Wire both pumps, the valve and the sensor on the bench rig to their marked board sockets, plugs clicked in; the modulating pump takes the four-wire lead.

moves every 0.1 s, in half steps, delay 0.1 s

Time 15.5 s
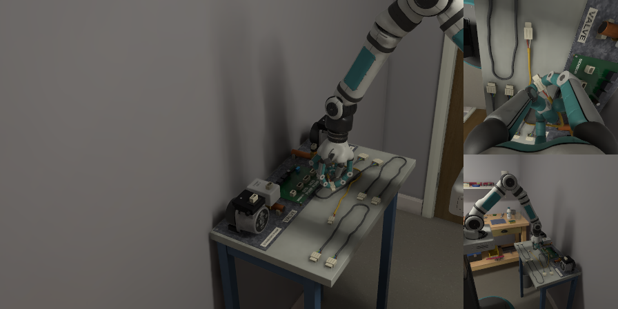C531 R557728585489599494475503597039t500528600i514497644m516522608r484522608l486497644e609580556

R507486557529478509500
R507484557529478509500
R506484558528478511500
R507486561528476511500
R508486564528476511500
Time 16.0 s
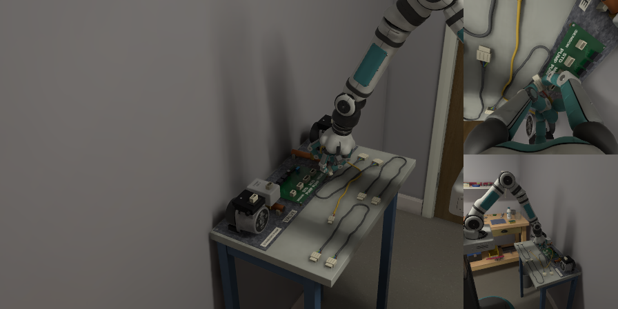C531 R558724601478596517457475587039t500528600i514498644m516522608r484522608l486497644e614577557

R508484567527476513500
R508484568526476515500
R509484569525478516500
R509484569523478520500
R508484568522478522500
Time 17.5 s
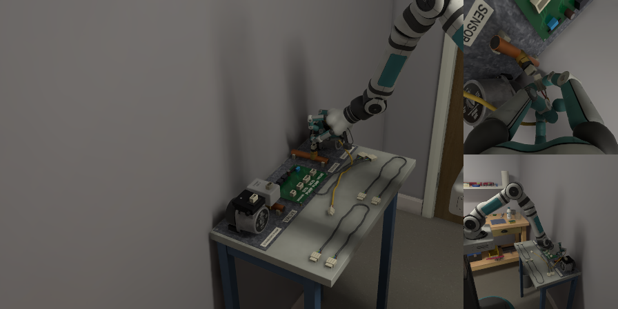C531 R553721643431564533454426549039t500528600i514498644m516522608r484522608l487495644e622591581

hold
R501498498508492493500
R501500498514486487500
R499502497514486487500
R501504498509490491500
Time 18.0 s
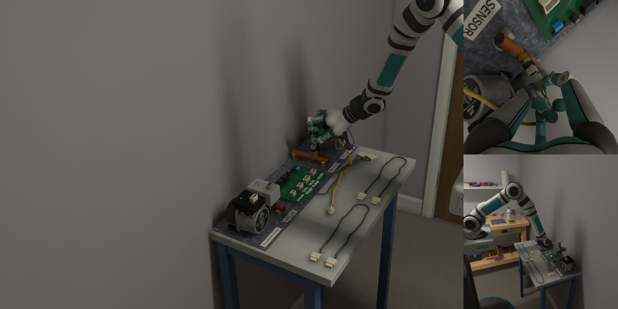C531 R553721643433566533446426540039t500528600i514499644m516522608r484522608l487495644e622591581

R501504498505494496500
R502504501
R501502503
R499500506
R499500506
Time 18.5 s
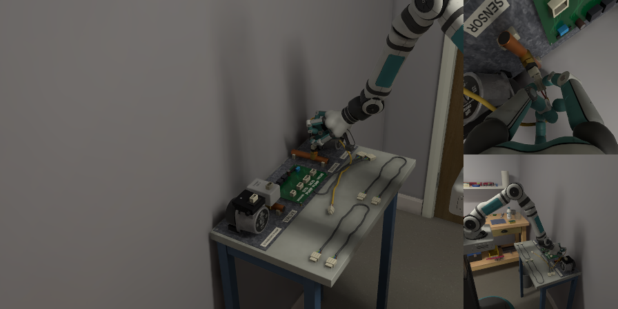C531 R552723644434567532443426536039t500528600i514499644m516522608r484522608l487495644e621591581

R497500505502500501500
R499502502504500500500
R501504498508500502500
R504506493517500507500
R506506490525500509500
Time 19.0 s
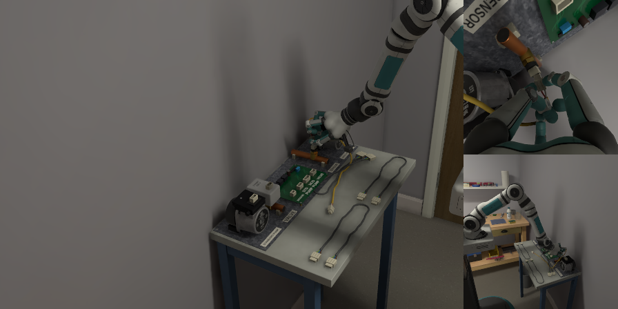C531 R552723644433565536444424532039t500528600i514499644m516522608r484522608l487495644e620592581

R507508488527500508500i486498493
R504508489526500507500
R504506493516500504500
R502504497
hold
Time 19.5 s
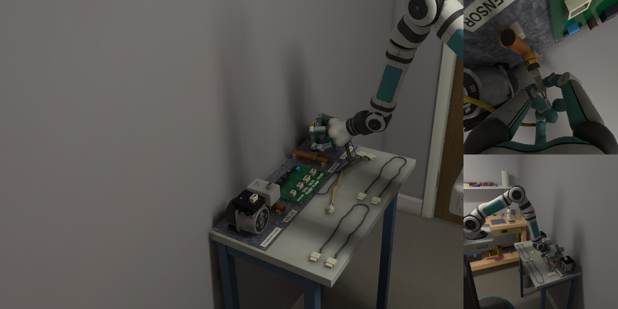C531 R553724643429552547449416517039t500528600i513501644m516522608r484522608l486497644e618596583

hold
R500512496499500502500
R501520494
R503520495
R502516497
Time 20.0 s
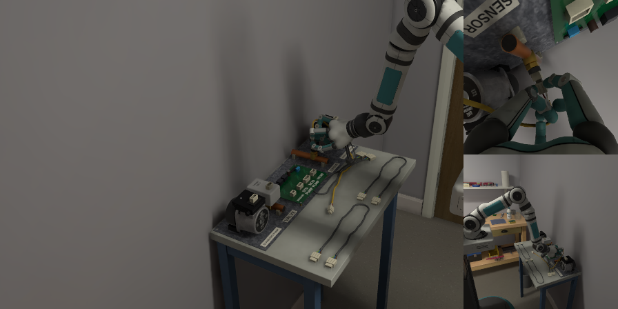C531 R553726642429551548450415517039t500528600i513503643m516522608r484522608l486501643e617597584

R499514497
R499510497
R499504497
R497500498
R497498498
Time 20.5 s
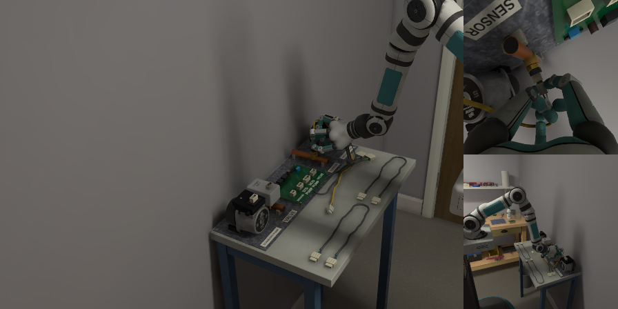C531 R553726642429552548450415517039t500528600i513504642m516522608r484522608l486501643e617598584

hold
hold
R499502497
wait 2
Ri506498500l496498499
Rl494498500
Ri506498500l494498500
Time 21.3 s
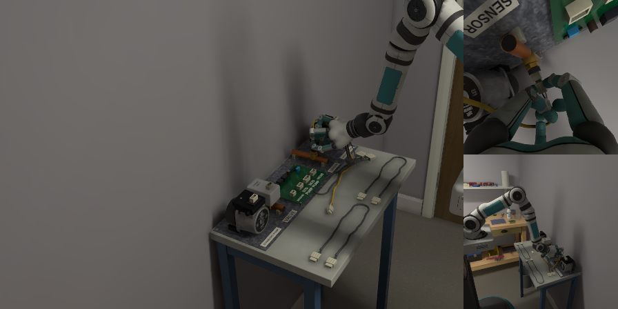C531 R553725642429552548450415517039t500528600i513502643m516522608r484522608l485499643e617597583

Ri506498500l494498499
Ri505497500l495497500
Ri501496502l499497502
Ri498496502l503498502
Ri495498501l505499501
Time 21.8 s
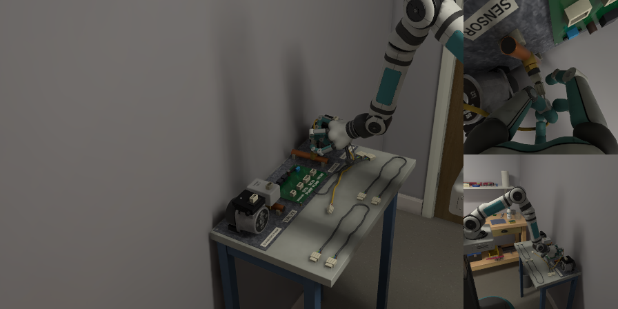C531 R553726642429552547449415517039t500528600i521498643m516522608r484522608l477496643e617597583

Ri497499501l503499502
Ri499499502
hold
hold
R497484501488508498500
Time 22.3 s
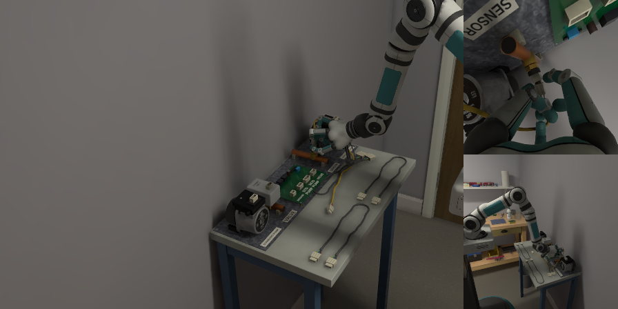C531 R553726642429552547449415517039t500528600i518495646m516522608r484522608l481494646e617597583

R495470502475516495500
R494464499477514496500
R496470495486508497500
R497482496494504499500l503502499
R498490499l505503498
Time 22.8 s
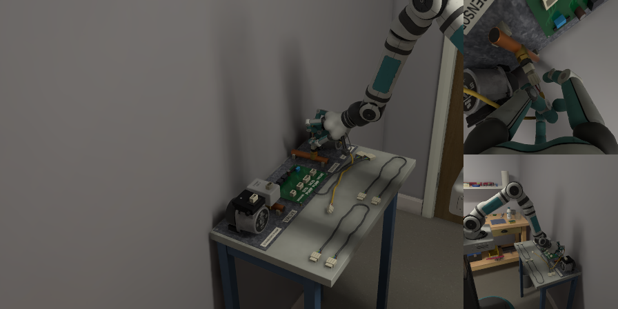C531 R551719642435561545449421535038t500528600i518495646m516522608r484522608l478493648e618590578

Rl507503497
Rl508503496
Rl508501497
Rl505498498
Rl503496499
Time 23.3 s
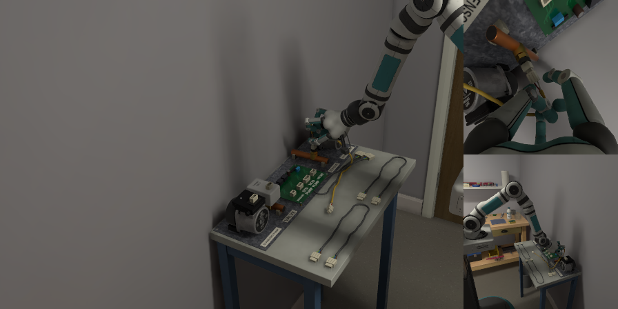C531 R551719642435561545450421535038t500528600i518495646m516522608r484522608l483496646e618589577

Rl500494500
Rl498493501
R502498501498500499500l496492502
R502498505l495493502
R501498507l494494503
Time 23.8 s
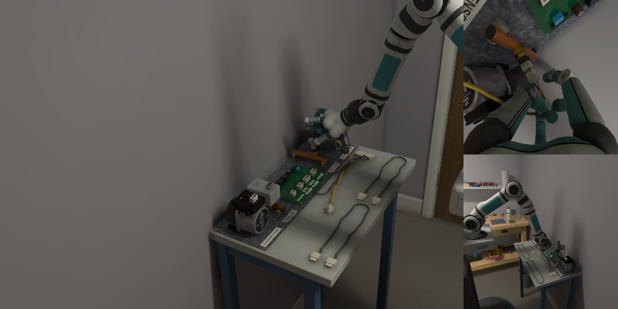C531 R551719643435562545450421535039t500528600i518495646m516522608r484522608l481492646e618589577

R500498504l495498502
Rl500504500
Rl503505499
Rl504505498
hold
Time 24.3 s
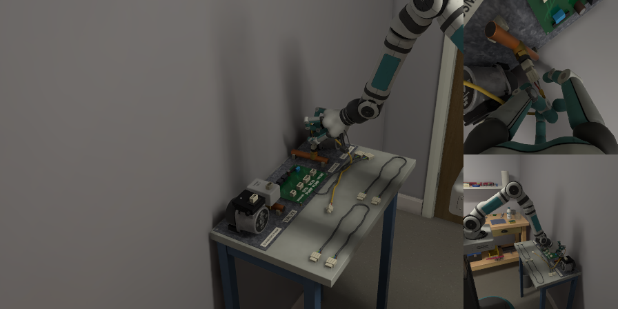C531 R551719643435562545449421535038t500528600i518495646m516522608r484522608l478491648e619589578

Ri496501500
Ri494502500l506502500
Ri494502500l506502500
Ri494502499l506502500
Ri496501500
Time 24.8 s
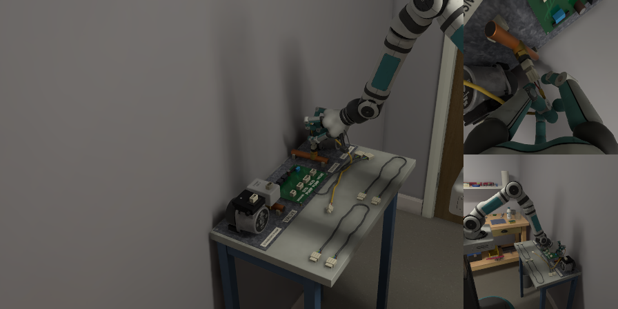C531 R551719643435562545449421535038t500528600i513496647m516522608r484522608l484495647e619589578

Rl503501499
Rl504501498
Rl505502498
Rl506502497
Rl506502497
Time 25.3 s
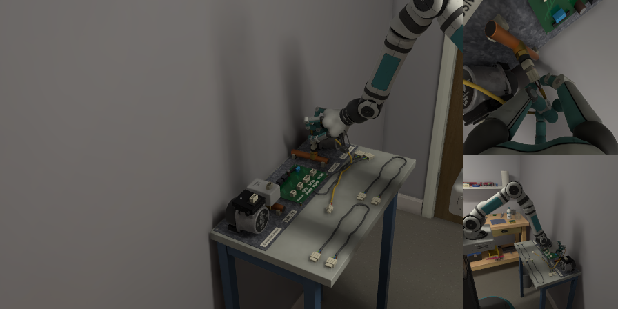C531 R551719644435562545449421535038t500528600i510497647m516522608r484522608l486496647e619589578

hold
Rl505501498
hold
Rl504500498
R504500497l503500498
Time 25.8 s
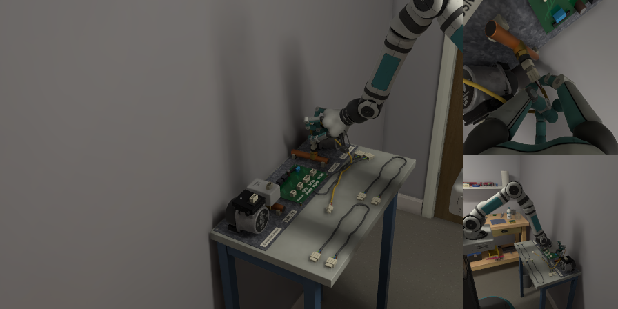C531 R551719644435562545449421535038t500528600i510497647m516522608r484522608l487496647e619589578

R505504496501500498500l502499498
R505506496l501499498
R505506496l500498499
R506506494i499497499l500496500
R507506492501502498500i499496500l500494502
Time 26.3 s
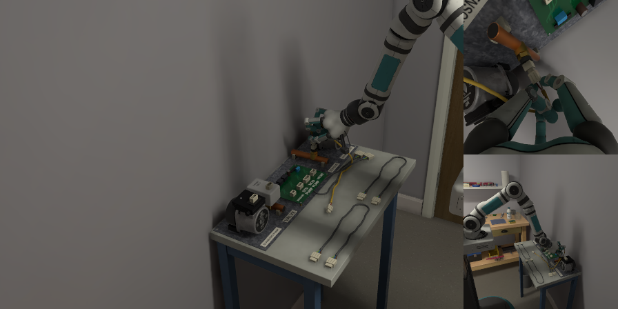C531 R551719643436562545449421535039t500528600i510499647m516522608r484522608l487497645e618590578

R508510493i499494500l501493502
R507516495501500498500i499492501l503492502
R507522495i499490501l503490502
R506524494i500498501l500498501
R506524494i500497501l499496500
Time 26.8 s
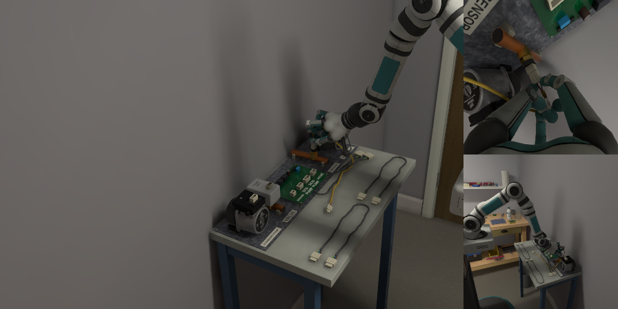C531 R552721642436561547449421533039t500528600i510498646m516522608r484522608l487498647e618591578

R506530494i499495501l498493500
R505528496i500489502l497488501
R506530497i503488504l495487502
R506530497i506487505l494487504
Ri509486506l496488505
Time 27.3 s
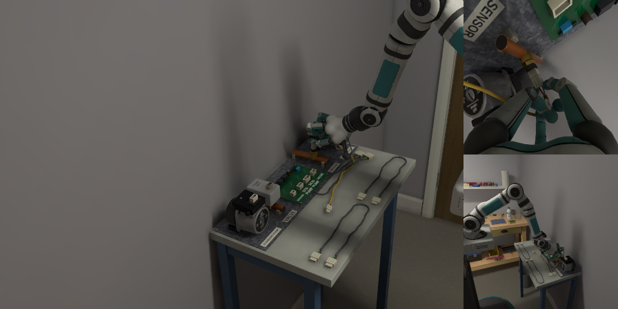C531 R553724641436561547449421533039t500528600i511505646m516522608r484522608l482499646e617592579

R498496503i497496499l507500500
R499476502i494502497l507503499
R499468502i494503497
R496468503i494505496l507505496
R496472503i492507495l510507494
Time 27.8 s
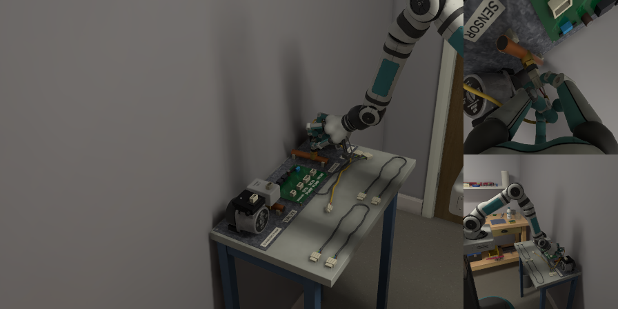C531 R552723642437562546448422534038t500528600i513494648m516522608r484522608l483493649e617592579

R498478503i490509493l511508493
R500486500i488508492l512508493
Ri495502497l508503495
Ri497497499l506500497
Ri499492501l505496498
Ri504493502l500496498
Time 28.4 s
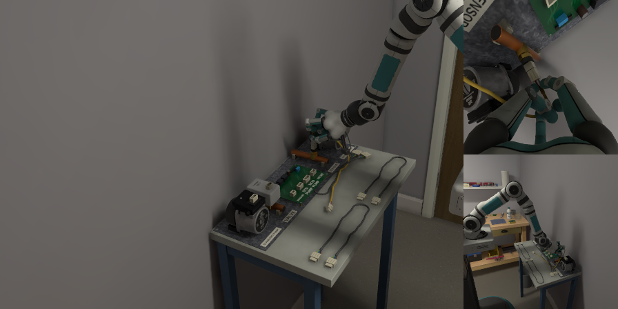C531 R552719643437562546448422534038t500528600i507501645m516522608r484522608l488499645e618589577

Ri506497501l494497500
Ri507501501l493500500
Ri508503500l492502500
Ri507500500l492499501
R502498501i506497500l496498501
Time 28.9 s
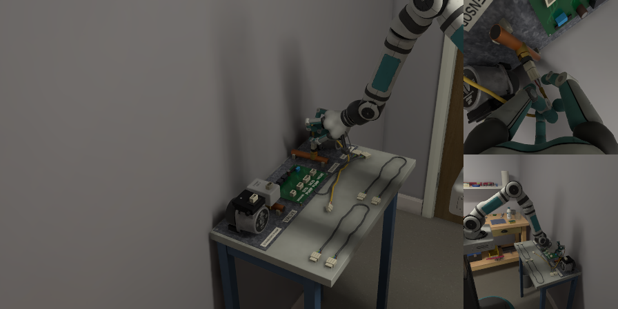C531 R552719642437562546448421534038t500528600i514497647m516522608r484522608l482496645e618589577

Ri505496500
Rl500498501
hold
hold
R515492490500498496500
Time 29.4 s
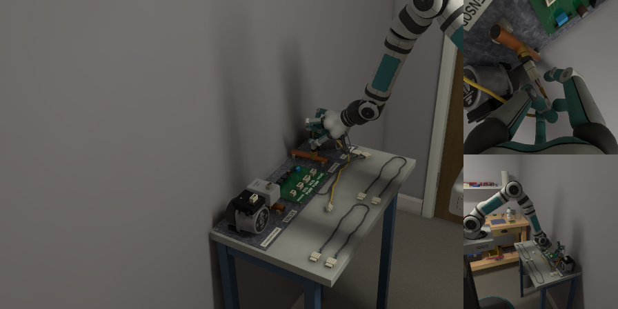C531 R552719643437562546448422534038t500528600i521494646m516522608r484522608l478494646e618589577

R527488481502494488500
R529486482505490480500
R527490485505486471500
R526492487505484466500
R525496489503486465500
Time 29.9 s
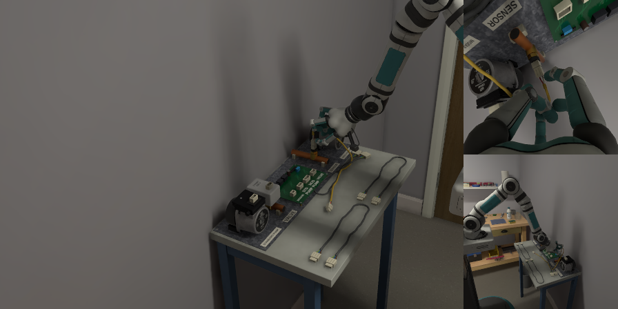C531 R557717639443570544435429528039t500528600i521494646m516522608r484522608l478493647e621583573

R526498490502486467500
R527498492502484467500
R526500494502484467500
R525502496501484469500
R522502498501488473500
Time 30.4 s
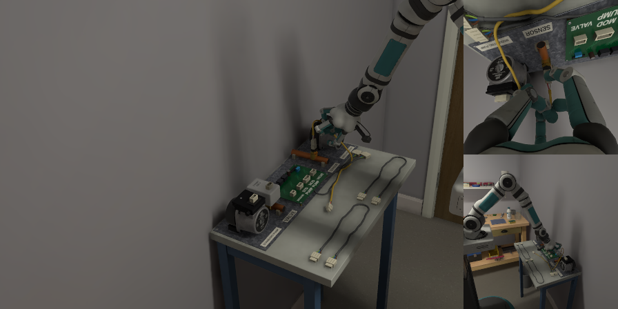C531 R565717637461584539413453515038t500528600i521494646m516522608r484522608l478493647e622579569

R517502498500490479500
R514502496500492484500
R515502497498490483500
R519504499498488476500
R523506499496484470500
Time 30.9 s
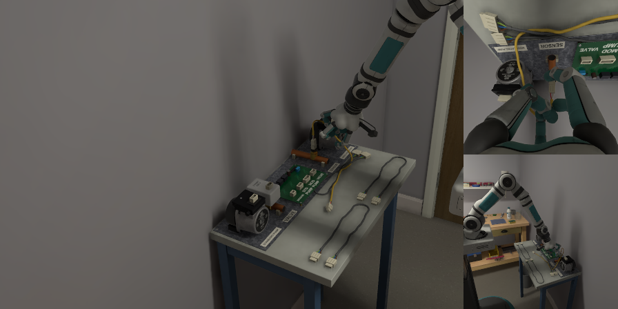C531 R570719636475590536404472505039t500528600i521494646m516522608r484522608l478493647e622579568

R525506500497484469500
R525506500497484469500
R526508499495484468500
R525508500495484468500
R525508500495484468500
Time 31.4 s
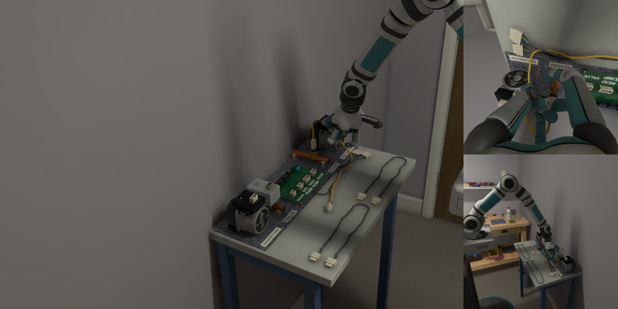C531 R577721636498595531401501490039t500528600i521494646m516522608r484522608l478493647e619581569

R523510499494484467500
R522510498493484468500
R522512501493484468500
R522512501491486467500
R521514500490486469500
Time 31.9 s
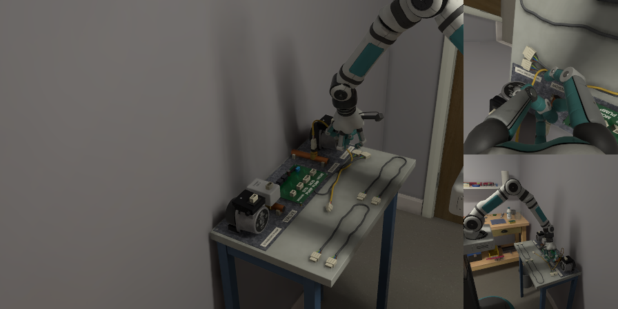C531 R583724636522594526408529474039t500528600i521494646m516522608r484522608l478493647e614587571

R519516499490486469500
R517520498489488471500
R512524500494492483500
R509526500
R507516499
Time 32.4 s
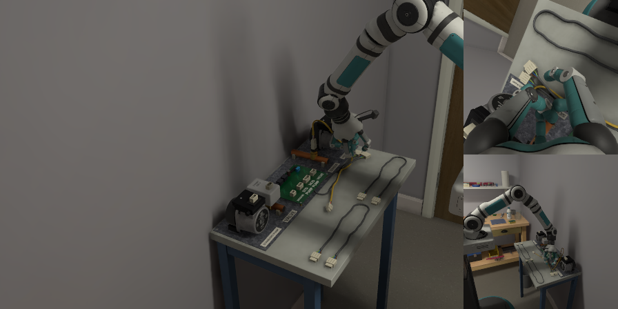C531 R588730636543588522422548460039t500528600i521494646m516522608r484522608l478493647e607597575

R505506498500500500500
hold
hold
R500498500
hold
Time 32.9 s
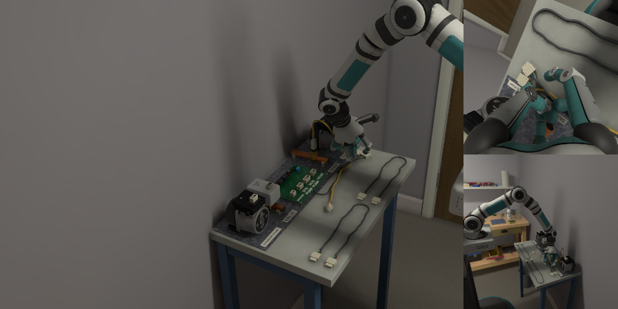C531 R589732636543587522422548460039t500528600i521494646m516522608r484522608l478493647e607598576

hold
Ri502499500l498499500
Ri506498500l495498500
Rl495498500
hold
hold
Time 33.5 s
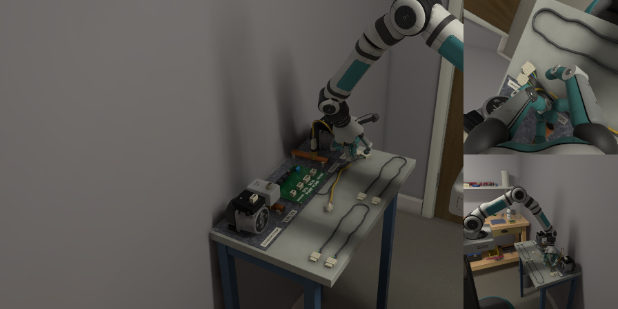C531 R589732636543587522422548460039t500528600i526492646m516522608r484522608l474492647e607598576

hold
hold
hold
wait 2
R514506512499504502500
R526514528499506506500
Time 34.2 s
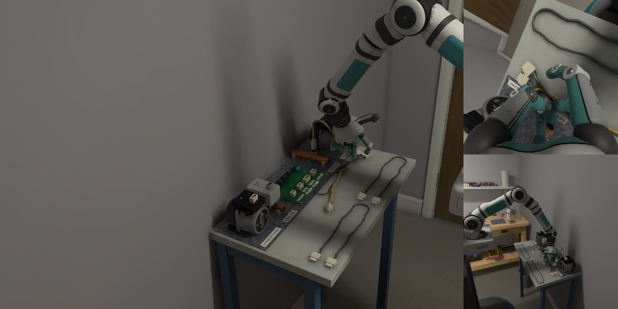C531 R589732636543588522422548460039t500528600i527492646m516522608r484522608l473491647e607598576

R535524540498506508500
R537528544496504507500
R531532535498502503500
R522534522
R511530509
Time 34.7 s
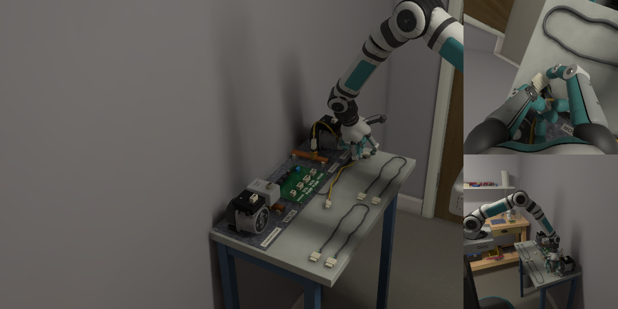C531 R597740646540590518418544463039t500528600i527492646m516522608r484522608l473491647e611603583

R503522502
R502510492
R504506484l497503501
R506506481l496506501
R508502482l496508501
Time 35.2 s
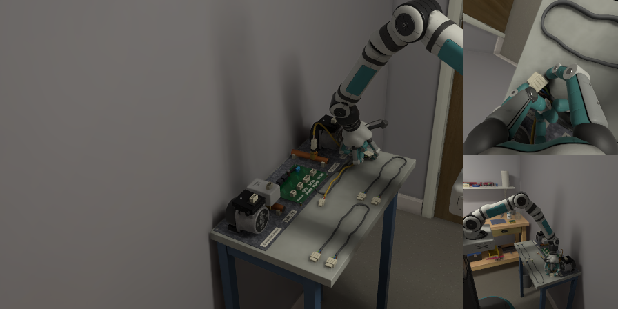C531 R598744645540590519418544463039t500528600i527492646m516522608r484522608l473489647e611606585

R508500482l497509501
R505500482l500508500
R498500487l504505499
R491500491l508503497
R491500495l511499496
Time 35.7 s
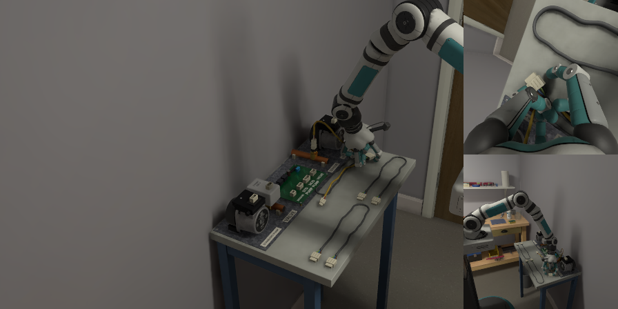C531 R598744642540590519418544463039t500528600i527492646m516522608r484522608l470494648e610604583

R497500498l509496496
Rl506493497
Rl498497500
Rl494500502
hold
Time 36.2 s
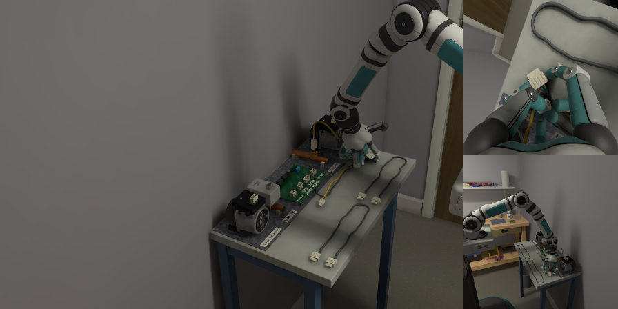C531 R597744641540590518418544463039t500528600i527492646m516522608r484522608l479490644e610605583

Rl496501502
hold
hold
hold
R502498501504490497500
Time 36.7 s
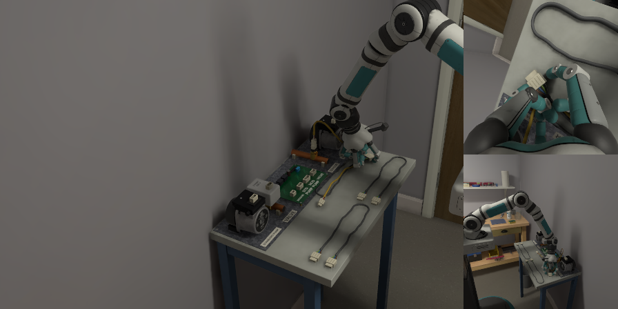C531 R597744641540590518418544463039t500528600i527492646m516522608r484522608l473491646e610605583

R502498501506480494500
R503498499505484496500
hold
R501498498500498500500
hold
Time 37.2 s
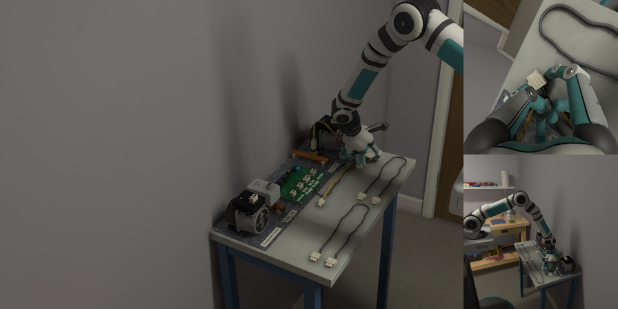C531 R598744642540588525424547456039t500528600i527492646m516522608r484522608l473491646e609604582

hold
hold
Rl501501500
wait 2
Rl501501500
Rl502502500
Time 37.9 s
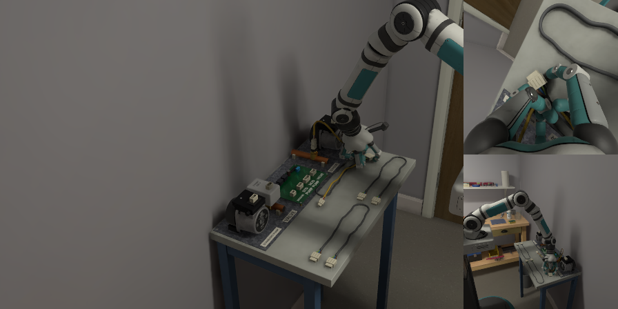C531 R597744642540588525424547456039t500528600i527492646m516522608r484522608l474491647e609604582

Rl503502500
Rl503502500
hold
Rl501501500
Rl499500500
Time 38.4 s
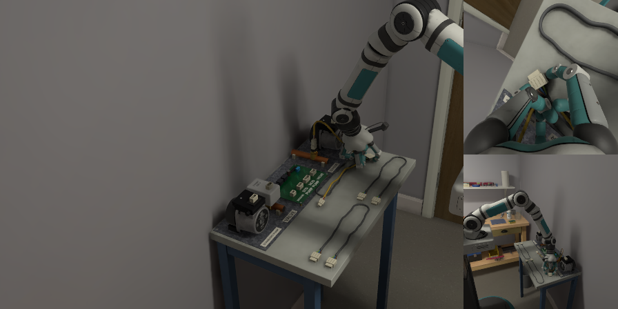C531 R597744642540588525424547456039t500528600i527492646m516522608r484522608l477493647e609604582

Rl497499500
Rl495499500
Ri498500500l497499500
Ri494502501
Ri487504494l498499500
Ri487504494l506502501
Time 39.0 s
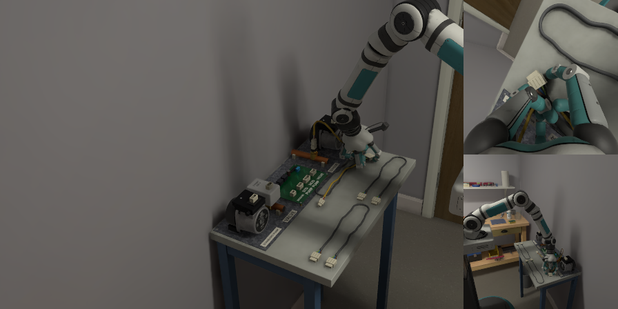C531 R597744642540588525424547456039t500528600i526492647m516522608r484522608l474492647e609604582

Ri487504493l511504496
Ri488504492l513505494
R503500499i487503492
Rl511503494
Ri488499494l511502495
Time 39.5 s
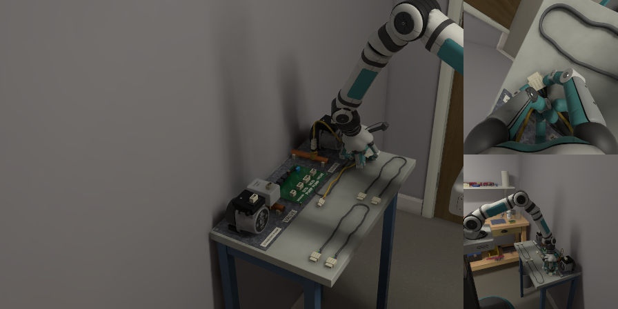C531 R597744642540588525424547456039t500528600i516498641m516522608r484522608l476493646e609604582

Ri489499494l512502495
hold
hold
Ri506498500l501500500
Ri506497500l500501500
Ri506496499l500501500
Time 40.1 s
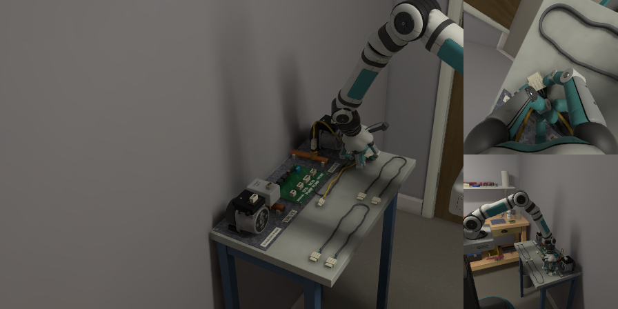C531 R597744642540588525424547456039t500528600i517497641m516522608r484522608l475493646e609604582

Ri505495499
Ri507497500l499500500
Rl499500500
Ri504500501
hold
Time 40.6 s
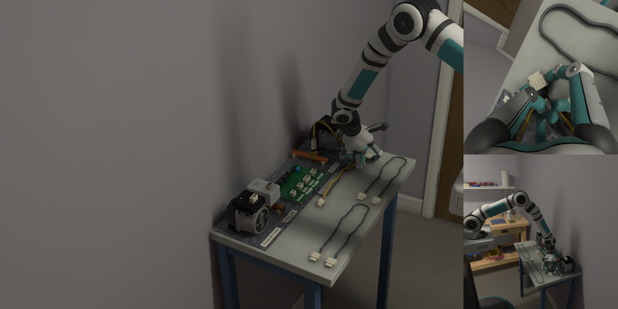C531 R597744642540588525424547456039t500528600i526492641m516522608r484522608l475493646e609604582

hold
Rl499497501
Rl499496501
Rl498496501
Rl499500500
Rl500502500
hold
